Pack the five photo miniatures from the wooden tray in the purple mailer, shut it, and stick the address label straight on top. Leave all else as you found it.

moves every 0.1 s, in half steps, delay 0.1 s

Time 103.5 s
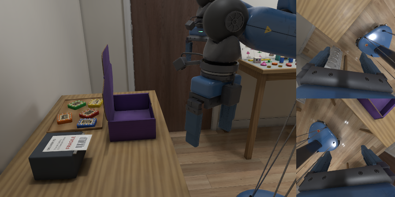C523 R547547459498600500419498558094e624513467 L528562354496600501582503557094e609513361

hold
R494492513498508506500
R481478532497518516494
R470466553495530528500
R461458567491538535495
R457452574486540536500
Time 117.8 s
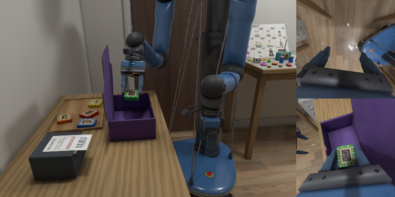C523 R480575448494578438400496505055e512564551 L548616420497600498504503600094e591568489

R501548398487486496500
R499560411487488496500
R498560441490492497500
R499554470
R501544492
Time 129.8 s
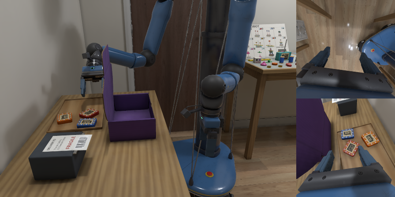C523 R437580462505565425400502495077e493559553 L548616420497600498504503600094e591568489

R496508389495506503500
R501520418495506503500
R502528448
R502520475
hold
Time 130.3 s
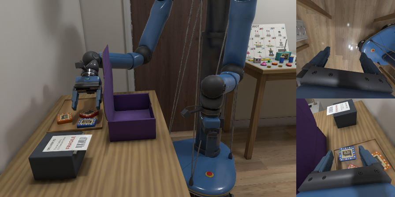C523 R437585439501563422400500499080e490554543 L548616419497600498504502600094e591568489

hold
hold
R502524488
R502548480
R501548484
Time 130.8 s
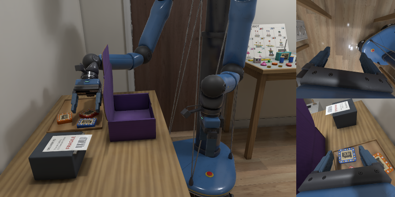C523 R437589437501563422400500499080e490553542 L548616420497600498504502600094e591568489

R498536493
R501520498
hold
hold
R499500502500500500479
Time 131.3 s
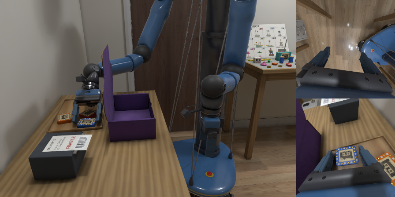C523 R437596436501563422400500499080e490553541 L548616420497600498504502600094e591568489

hold
R500500500
hold
hold
hold
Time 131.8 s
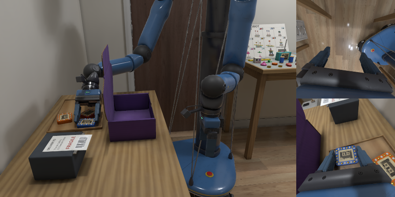C523 R437596436501563422400500499065e490553541 L548616420497600498504502600094e591568489

R500494500500500500490
R501474504500500500490
R501456511500500500490
R500452513
R500458513
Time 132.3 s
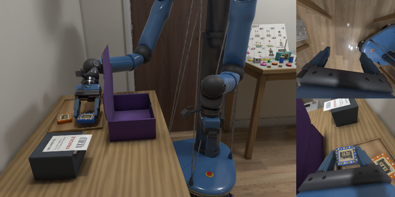C523 R437589437501563422400500499065e490554542 L548616420497600498504502600094e591568489

R499474508
hold
hold
R502482526501500498500
R505466556
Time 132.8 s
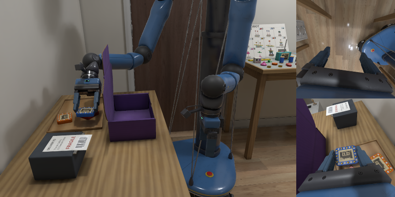C523 R437584441501563423400500499065e491555544 L548616419497600498504502600094e591568489

R508472587501500496500
R512484607
R519494617501500496500
R525498617502502494500
R538500611500502494500
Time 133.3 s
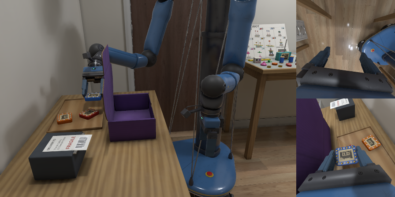C523 R440579466502564423400503500065e498562557 L548616420497600498504502600094e591568489

R553498603499504496500
R575494587497504497500
R593488564497504497500
R604478523498498499500
R603470481501492504500
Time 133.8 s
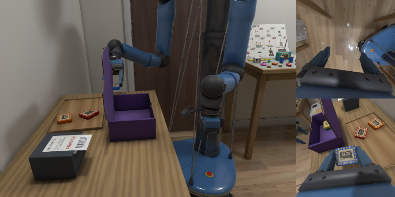C523 R459577489501563422400506504065e518569575 L548616420497600498504502600094e591568488

R586474442500490506500
R564480411501488504500
R543486392499490504500
R529492383499492502500
R519498382499496502500
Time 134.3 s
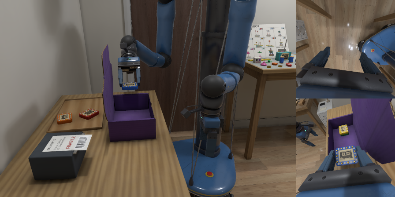C523 R478572465506563423400501494065e517568570 L548616420497600498504503600094e591568489

R511504382499498502500
R507512380499498502500
R504518382
R503528387
R501540399
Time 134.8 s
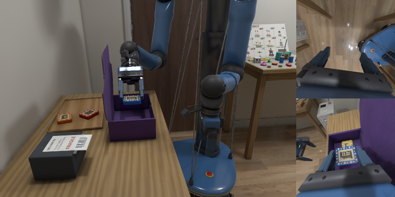C523 R481575436506563423400500492065e511564552 L548616420497600498504503600094e591568489

R500548429
R498548461
R499542485
R499532497
R499518502
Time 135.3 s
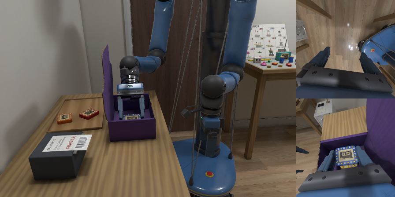C523 R481588422506563423400500493065e508559541 L548616420497600498504502600094e591568489

R497506501
hold
hold
R500500500500500500515
hold
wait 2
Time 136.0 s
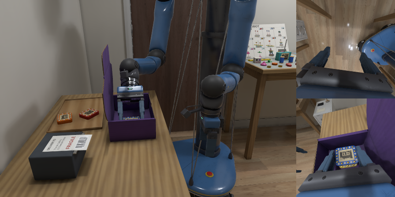C523 R481589422506563423400500493065e508559541 L548616420497600498504502600094e591568489

hold
hold
R501494503
R501468504
R501442515
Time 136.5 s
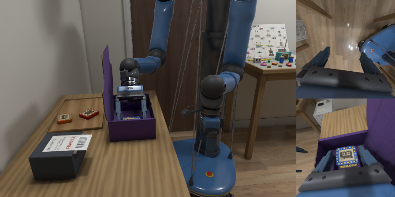C523 R481588422506563423400500493080e508559541 L548616420497600498504502600094e591568489

R503436549
R505444588
R506460611503502499500
R507478622503502499503
R504494625504498499500
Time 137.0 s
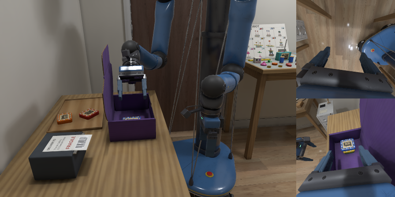C523 R482573443505564423400500494080e511564552 L548616420497600498504502600094e591568488

R500504624506496502504
R494514624506492502500
R484522623510488501506
R469534616515482500500
R450544604518476502500
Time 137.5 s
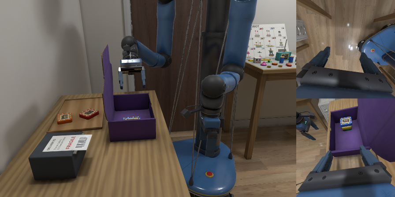C523 R478577480511570429401500485086e521569576 L548616420497600498504502600094e591568488

R424546574518470502500
R404540538519464500504
R397526492516460501500
R400506453514460502500
R410490427511460506500
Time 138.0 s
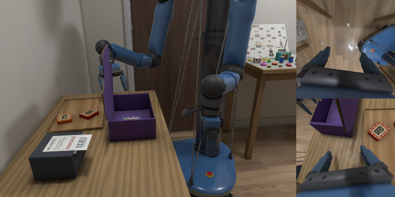C523 R453585485531579448412503452090e497563560 L548616420497600498504503600094e591568489

R422480416508462509500
R437482415506468508500
R448488420504472508500
R457500432502476507500
R467518447502482507500
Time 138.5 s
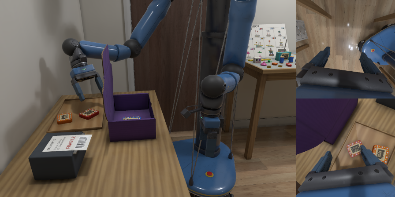C523 R437582465540584462429501429090e477545540 L548616420497600498504503600094e591568489

R481522467501490504500
R492512485
R499504497499500502500
hold
hold
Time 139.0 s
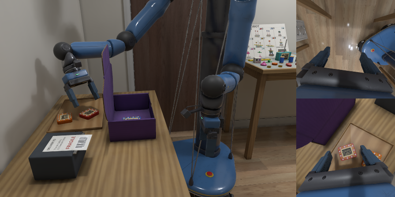C523 R434585459540585466435500424090e470534532 L548616420497600498504502600094e591568489

R506528496
R509554490
R507552492
R504538495
R503520499
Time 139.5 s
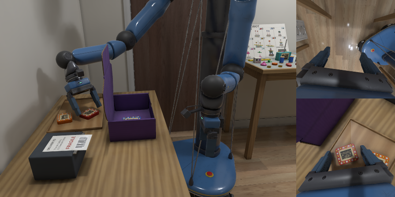C523 R435595457540585465434500424090e470533531 L548616419497600498504502600094e591568489

hold
hold
R499500502500502500469
hold
R500500500500500500500
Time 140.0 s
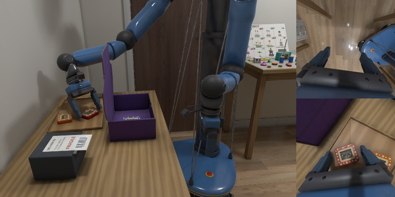C523 R435597457540585465434500425090e470533531 L548616420497600498504502600094e591568489

hold
hold
hold
R499494502500500500490
R497474503500500500490
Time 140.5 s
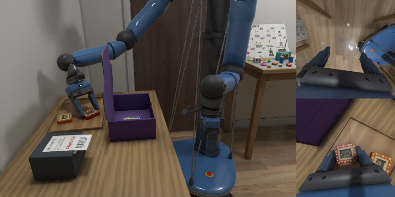C523 R435596457540585465434500425065e470533531 L548616420497600498504502600094e591568489

R496454505500500500490
R496448505
R494454504
R497472503
hold
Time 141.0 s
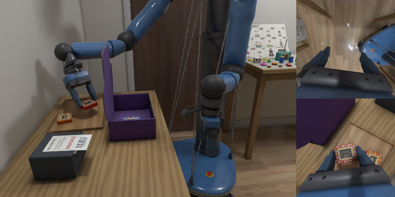C523 R434585458540585465434500425065e471534532 L548616420497600498504502600094e591568489

hold
hold
R509486518497508501500
R520474536495518503500
R532482552491526503500
R539494563488530505500
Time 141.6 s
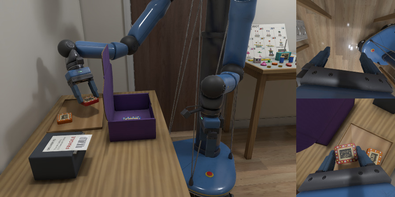C523 R437582463535584459427497431065e478547541 L548616419497600498504502600094e591568488

R545502569489534503500
R557506577489536503500
R569506579487538502500
R585500569487534500500
R597490552490528499500
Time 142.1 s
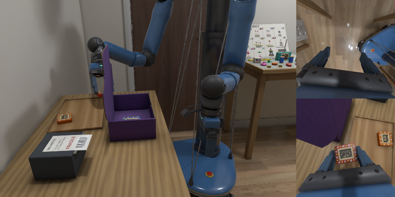C523 R452582484515579441409488461065e506566566 L548616420497600498504502600094e591568488

R598470515493522496500
R594454476494518492500
R577452438495516490500
R557460413497516489500
R535480398504516489500
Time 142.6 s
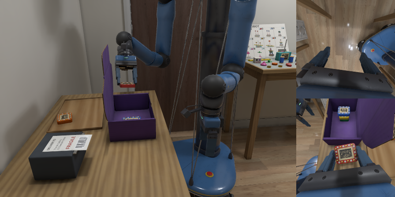C523 R475574482507575434403490479065e517568572 L548616420497600498504503600094e591568489

R518504390509514492500
R508528391513510494500
R500548397514508496500
R494564408515506499500
R493576424513506498500
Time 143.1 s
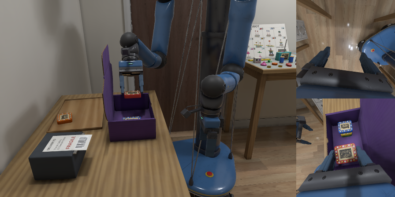C523 R480579450505581442400499491065e509562548 L548616420497600498504503600094e591568489

R493572451509504499500
R495562477
R496548492
R499534502
R499518502
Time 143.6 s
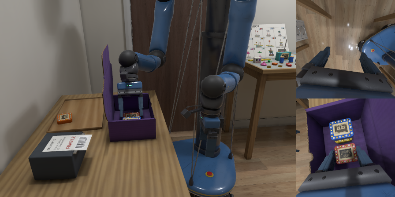C523 R479595441504585447400501493065e509560544 L548616420497600498504502600094e591568489

hold
R498500499502500501500
hold
hold
R501500503500500500515
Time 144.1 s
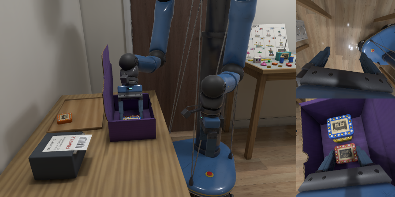C523 R479597441504585447400500493065e509560544 L548616420497600498504502600094e591568489

hold
R500500500
hold
hold
hold
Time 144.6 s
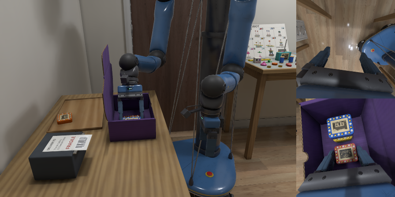C523 R479597441504585447400500493077e509560544 L548616420497600498504502600094e591568489

R500494500
R501468504
R502440513498500499500
R504424541494500500500
R503422575491498501500
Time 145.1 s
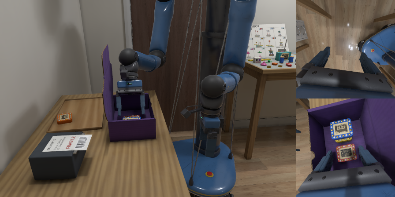C523 R479590442504585447400500493080e509560544 L548616419497600498504502600094e591568489

R504434600489498501500
R502450612488498498500
R495468620486498498500
R485486619486500498500
R465514609491500495500
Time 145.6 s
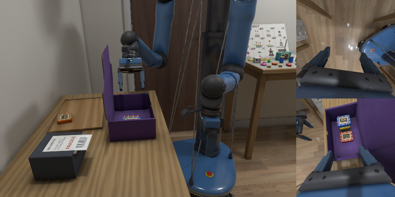C523 R479574469505578437400499492080e514567565 L548616420497600498504502600094e591568489

R441538590494500494497
R414548552497502495500
R393546514501502496500
R385532478503498497500
R387514453504496501500
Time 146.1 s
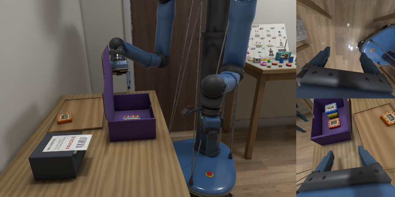C523 R457583487509574433400504492077e509567569 L548616420497600498504503600094e591568489

R394498437503496503500
R400488426503496503500
R404482419503494505500
R407480417503494505500
R413486417503494505500
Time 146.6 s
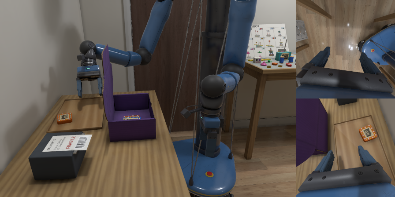C523 R431582470511576436401503487077e488557553 L548616420497600498504503600094e591568489

R421492420503494505500
R439506436503496505500
R458520455503498503500
R478518476501498503500
R492506491
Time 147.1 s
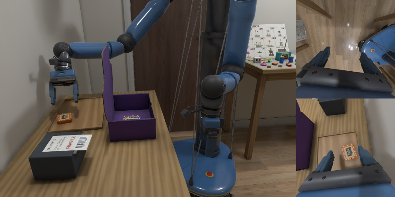C523 R412583450512578438402501481077e467534535 L548616419497600498504502600094e591568489

hold
hold
R504528493
R505554485
R504552487
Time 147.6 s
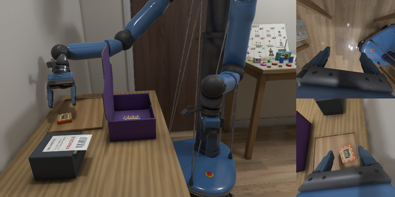C523 R412588449512578438402500481077e467532534 L548616420497600498504502600094e591568489

R500538494
R500520500
hold
hold
R500500500500500500472
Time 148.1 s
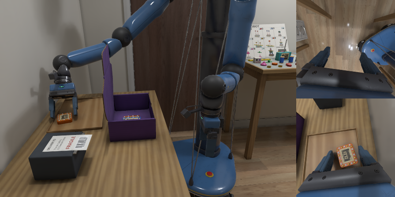C523 R412595448512578438402500481077e465529532 L548616420497600498504502600094e591568489

hold
hold
hold
hold
hold
